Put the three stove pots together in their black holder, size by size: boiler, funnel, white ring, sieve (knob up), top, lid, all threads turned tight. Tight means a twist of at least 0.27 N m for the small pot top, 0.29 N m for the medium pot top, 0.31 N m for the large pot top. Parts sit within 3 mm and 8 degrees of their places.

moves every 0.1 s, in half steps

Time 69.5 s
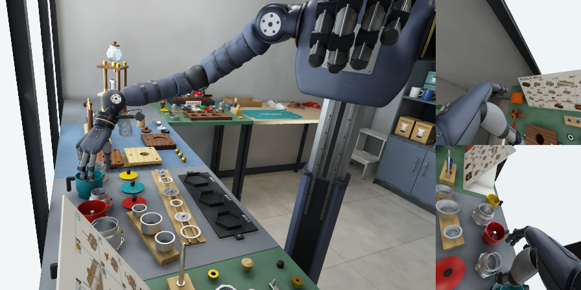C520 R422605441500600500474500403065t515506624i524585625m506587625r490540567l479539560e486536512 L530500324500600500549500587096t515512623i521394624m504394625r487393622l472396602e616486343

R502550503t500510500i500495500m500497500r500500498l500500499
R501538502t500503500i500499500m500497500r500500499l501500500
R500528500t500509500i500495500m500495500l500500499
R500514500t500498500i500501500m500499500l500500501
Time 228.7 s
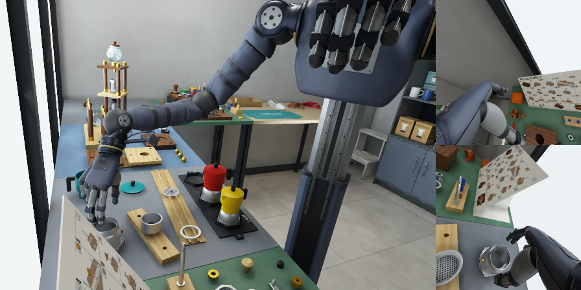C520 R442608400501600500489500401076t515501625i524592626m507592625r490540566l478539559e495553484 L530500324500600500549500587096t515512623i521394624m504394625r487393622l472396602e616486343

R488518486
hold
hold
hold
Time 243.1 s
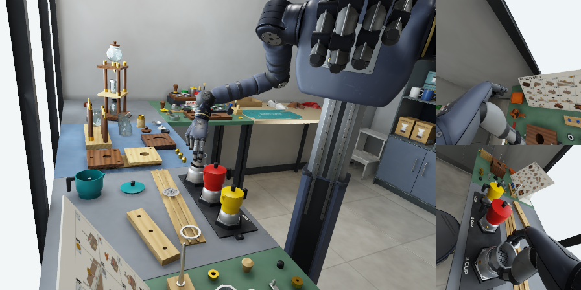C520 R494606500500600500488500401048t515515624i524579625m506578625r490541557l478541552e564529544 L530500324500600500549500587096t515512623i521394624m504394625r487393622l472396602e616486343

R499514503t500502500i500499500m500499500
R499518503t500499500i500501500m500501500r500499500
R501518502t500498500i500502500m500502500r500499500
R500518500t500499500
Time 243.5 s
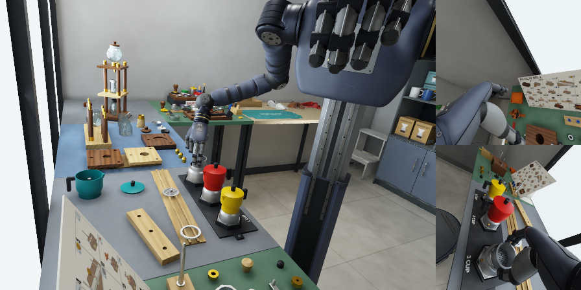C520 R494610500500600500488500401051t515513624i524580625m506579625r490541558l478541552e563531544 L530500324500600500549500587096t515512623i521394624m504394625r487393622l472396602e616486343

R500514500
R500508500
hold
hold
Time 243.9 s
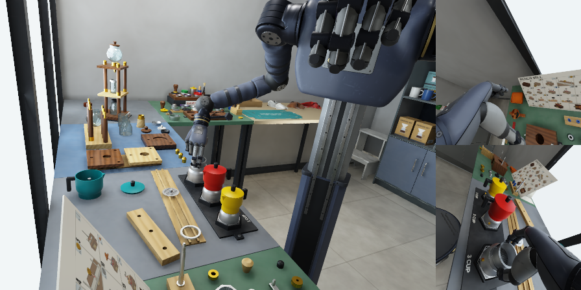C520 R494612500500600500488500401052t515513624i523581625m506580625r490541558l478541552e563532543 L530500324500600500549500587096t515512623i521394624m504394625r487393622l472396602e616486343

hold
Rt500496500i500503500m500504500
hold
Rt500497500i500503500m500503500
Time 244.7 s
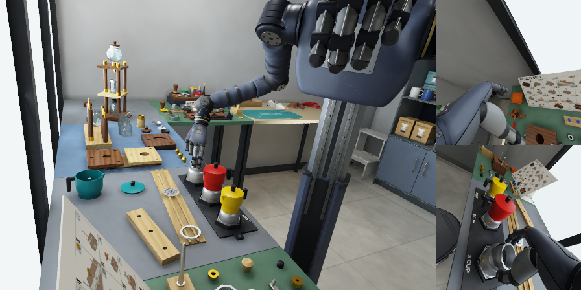C520 R494612500500600500488500401059t515510624i524584625m506584625r490541558l478541553e563532543 L530500324500600500549500587096t515512623i521394624m504394625r487393622l472396602e616486343

Rl500500501
hold
R500488500t500495500i500505500m500505500r500500502l500500502
R499464498499504498500r500498503l500500503
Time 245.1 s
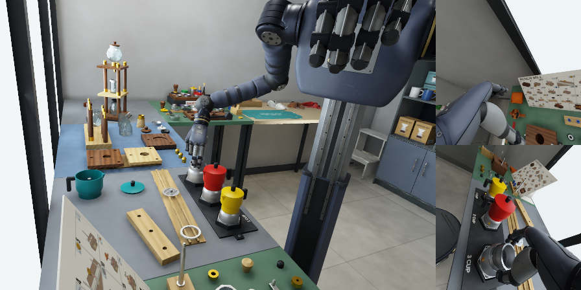C520 R494611500500600500488500401061t515509624i524585626m506585625r490541560l478541554e563531543 L530500324500600500549500587096t515512623i521394624m504394625r487393622l472396602e616486343

R493458493499512498500t500496500r500498503l501499505
R486476483500526500500i500501500r500499503l501498503
R482492476500534500500l501499503
R478498474500538500500r500500502
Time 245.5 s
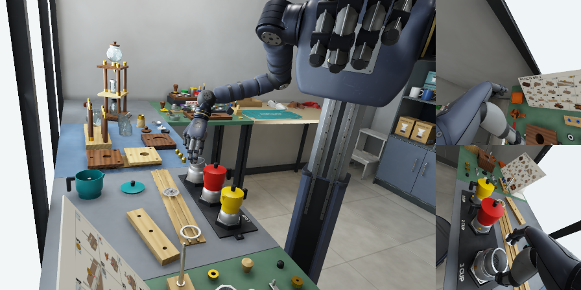C520 R491605497500600500471500404069t515505624i524589626m506589625r490539564l479539558e566531543 L530500324500600500549500587096t515512623i521394624m504394625r487393622l472396602e616486343

R478500474500538500500r500500502
R479502476500538500500r500501501e523530466
R484514480501532502500r500501501
R488534486501520502500
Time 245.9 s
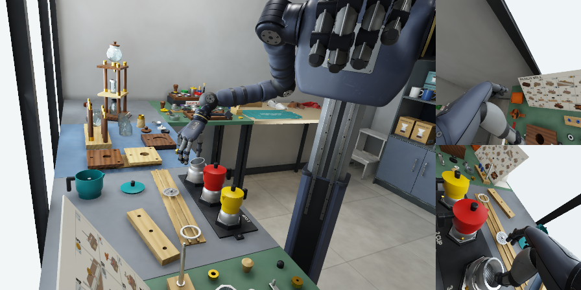C520 R487606492500600500446500416069t515505624i524589626m506589625r490540565l479539559e570537536 L530500324500600500549500587096t515512623i521394624m504394625r487393622l472396602e616485343

R493548493500510500500
R490548499
R489538502
R489520502
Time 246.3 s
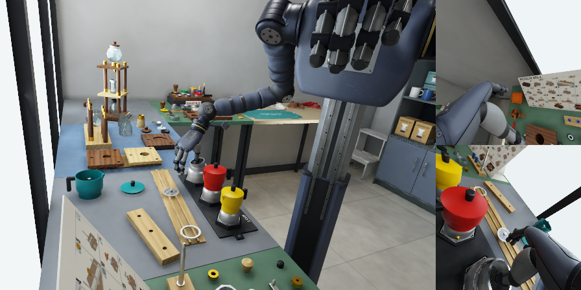C520 R485616491500600500442500418069t515505624i524589626m506589625r490540566l479539560e568541532 L530500324500600500549500587096t515512623i521394624m504394625r487393622l472396602e616486343

R491508501
R488502501
R490498499
R493496500
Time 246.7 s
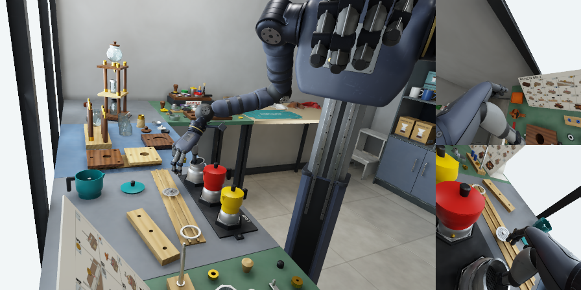C520 R483617491500600500443500418070t516504624i524589626m506589625r490540566l479539560e566542532 L530500324500600500549500587096t515512623i521394624m504394625r487393622l472396602e616486343

R497492502
R500492500
R513492498
R533492499t498502500
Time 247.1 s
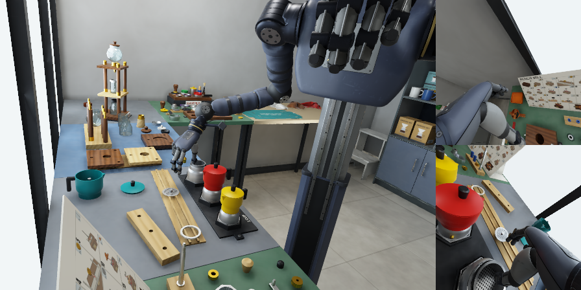C520 R483615491500600500442500418070t516504624i524589626m506589625r490540566l479539560e567542533 L530500324500600500549500587096t515512623i521394624m504394625r487393622l472396602e616486343

R538474499t499501500
R521442498e529478507
R506440501
R500470500
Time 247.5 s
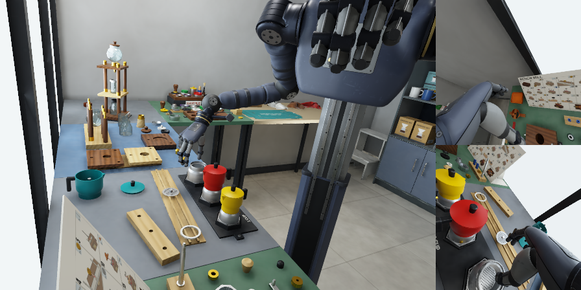C520 R488606491500600500443500418068t515505624i524589626m506589625r490540566l479539560e573537534 L530500324500600500549500587096t515512623i521394624m504394625r487393622l472396602e616485343

hold
hold
hold
R506500508500486500500
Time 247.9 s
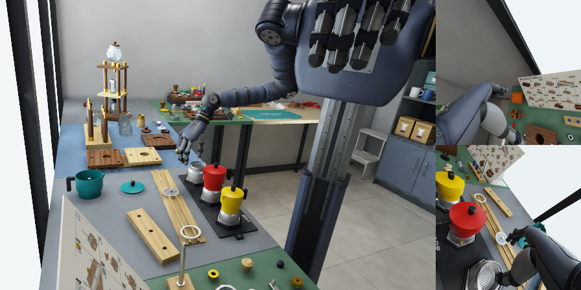C520 R488605491500600500443500418068t515505624i524589626m506589625r490540566l479539560e573537534 L530500324500600500549500587096t515512623i521394624m504394625r487393622l472396602e616486343

R511500517500474500500
R515500522500468500500
R515500522500466500500
R516500523500464500500
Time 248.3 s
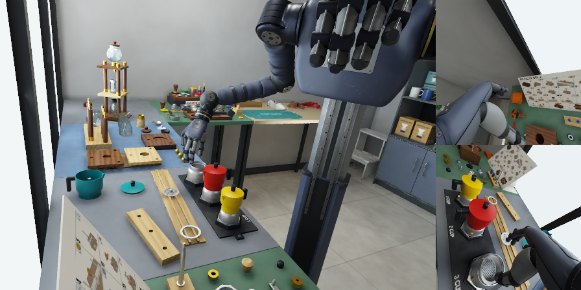C520 R491605494500600500459500409068t515505624i524589626m506589625r490540566l479539560e568532541 L530500324500600500549500587096t515512623i521394624m504394625r487393622l472396602e616486343

R515500522500466500500
R512500518500468500500
R511500517500472500500
R507500510499484498500
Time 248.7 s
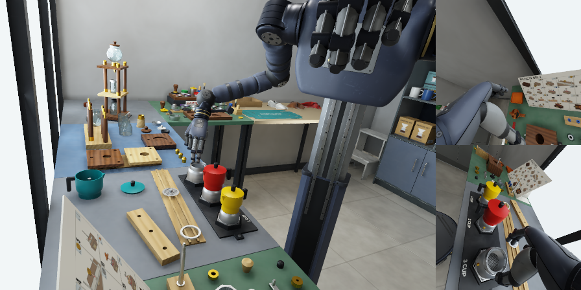C520 R493605499500600500484500401068t515505624i524589626m506589625r490540566l479539560e563528545 L530500324500600500549500587096t515512623i521394624m504394625r487393622l472396602e616486343

hold
hold
hold
R501468494501502502500
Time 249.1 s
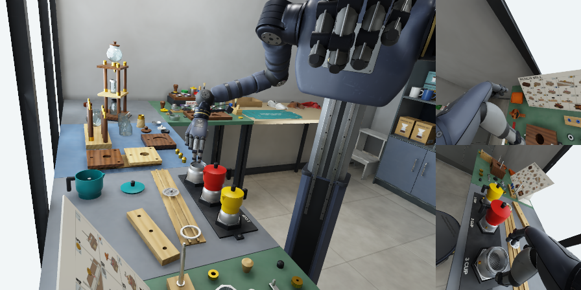C520 R494605500500600500488500401068t515505624i524589626m506589625r490540566l479539560e563528546 L530500324500600500549500587096t515512623i521394624m504394625r487393622l472396602e616486343

R502440482501506502500
R501442448500514500500
R501460415500522500500e510520483
R502482395500528500500e511546466
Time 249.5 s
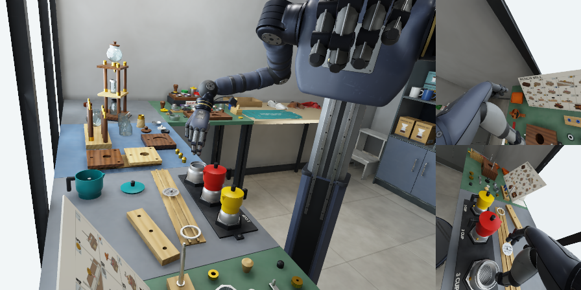C520 R494594489500600500478500402068t515505624i524589626m506589625r490540566l479539560e565527545 L530500324500600500549500587096t515512623i521394624m504394625r487393622l472396602e616485343

R501498391500530500500e511564452
R500504389499530498500e511576434
R501504391499530498500e505572432
R501506391500530500500e490560442
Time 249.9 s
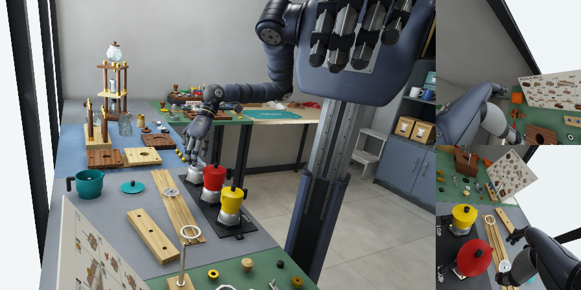C520 R494594468501600500459500409068t515505624i524589626m506589625r490540566l479539560e567542533 L530500324500600500549500587096t515512623i521394624m504394625r487393622l472396602e616485343

R501506391500530500500e479554447
R501506391500530500500e474554440
R500508392501530502500e474554433
R501512393501530502500e473552427
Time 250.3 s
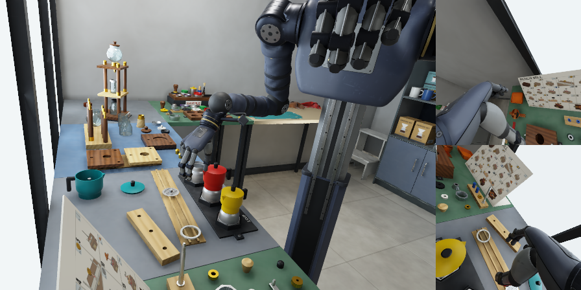C520 R495596444501600500440501420068t515505624i524589626m506589625r490540566l479539560e562554519 L530500324500600500549500587096t515512623i521394624m504394625r487393622l472396602e616485343

R500518396498528501500e468546427
R501542408498526501500e464536440
R500566425500522500500e458524456
R499586452500514500500e449512486
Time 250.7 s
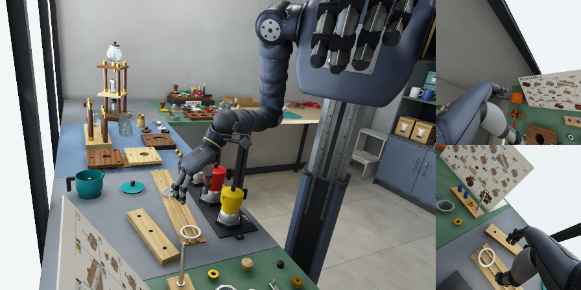C520 R495605421500600500424501435068t515505624i524589626m506589625r490540566l479539560e554562506 L530500324500600500549500587096t515512623i521394624m504394625r487393622l472396602e616486343

R499594477e443502509
R499582496e452498515
R501560502e465498512
R501532502e480498506
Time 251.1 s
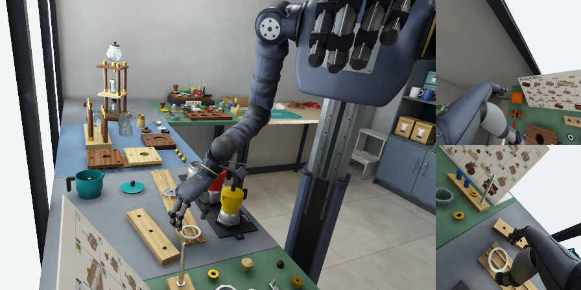C520 R495622418500600500422500437068t515505624i524589626m506589625r490540566l479539560e544562507 L530500324500600500549500587096t515512623i521394624m504394625r487393622l472396602e616486343

R500510500e494498502
hold
hold
R501512502e486500504
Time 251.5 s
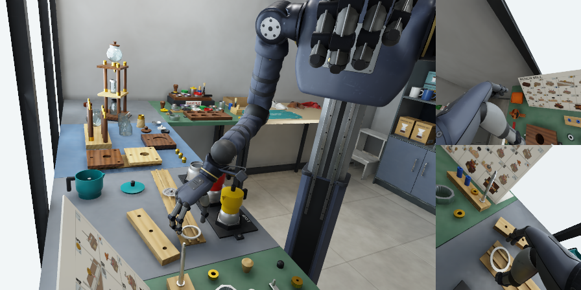C520 R495623418500600500422500437068t515505624i524589626m506589625r490540566l479539560e543562508 L530500324500600500549500587096t515512623i521394624m504394625r487393622l472396602e616486343

R501526502e476498507
R499528503e482498502
R501522502e494500499
R503512501
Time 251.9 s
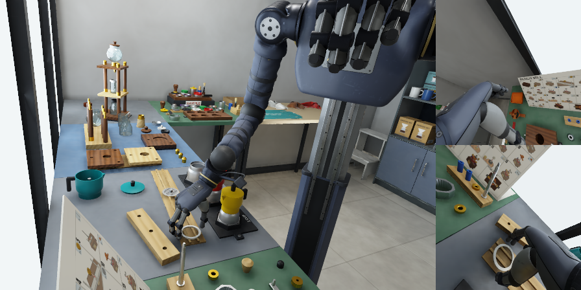C520 R495629418500600500422500437068t515505624i524589626m506589625r490540566l479539560e539562508 L530500324500600500549500587096t515512623i521394624m504394625r487393622l472396602e616486343

R502504499
hold
hold
Rt500504500i500496500m500496500
Rt500512500i500489500m500488500
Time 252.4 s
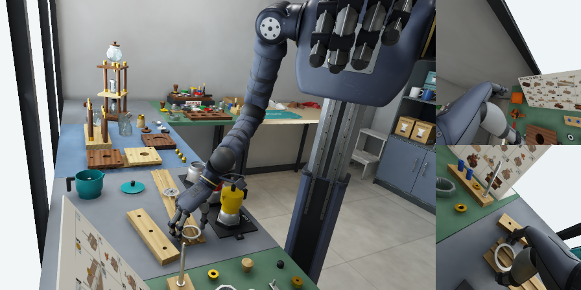C520 R495629418500600500422500437068t515505624i524589626m506589625r490540566l479539560e539562508 L530500324500600500549500587096t515512623i521394624m504394625r487393622l472396602e616486343

Rt500512500i500489500m500488500
Rt500505500i500494500m500493500
Rt501503500i500501500m500500499r500500499l500500499
Rt501505500r500500497l500500497
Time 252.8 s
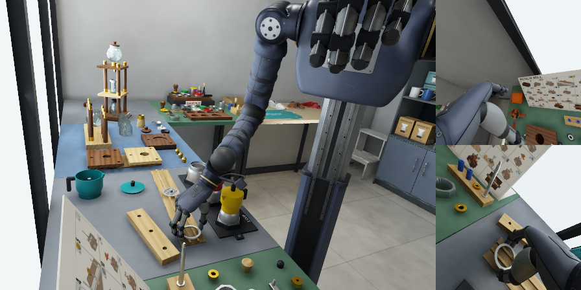C520 R495629418500600500422500437054t515511625i524580626m506580625r490540566l479539559e539562508 L530500324500600500549500587096t515512623i521394624m504394625r487393622l472396602e616486343

R500494500t501508500i500499500m500498500
R500468500t500506500r500500497
R499436503i500496500m500496500r500500497l501501498
R500412507m500495499l501501498
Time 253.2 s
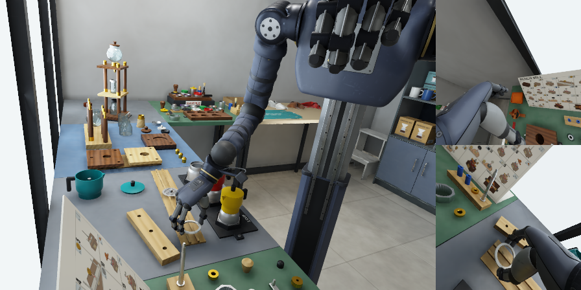C520 R495625418500600500422500437053t515513625i524582626m506582626r490540562l479539557e539561510 L530500324500600500549500587096t515512623i521394624m504394625r487393622l472396602e616486343

R498402516500496500500m500496499r500501498l500501498
R498406537500490500500l500500498
R500420560500484500500e461452579
R499444585500478500500i499498499r499501499l500500499
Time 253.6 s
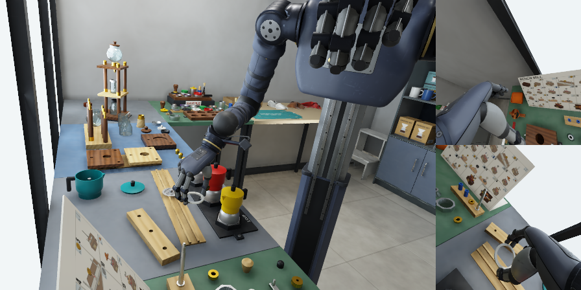C520 R495602426500600500427500432053t515512625i524581626m506581625r490541560l479540554e534555521 L530500324500600500549500587096t515512623i521394624m504394625r487393622l472396602e616486343

R499464599500474500500
R498476605500472500500
R499482602500472500500
R499486588500476500500
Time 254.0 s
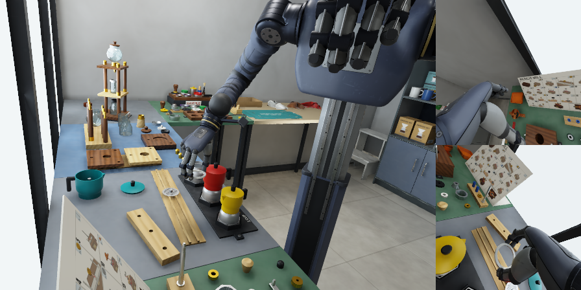C520 R495596448500600500442500418053t515512625i523581625m506581625r490542559l478541553e526531545 L530500324500600500549500587096t515512623i521394624m504394625r487393622l472396602e616486343

R499490573502480499500
R500492565502482499500e518432538
R498492562502484499500e586484524
R499492556500486500500t499506499i500498500e619516509
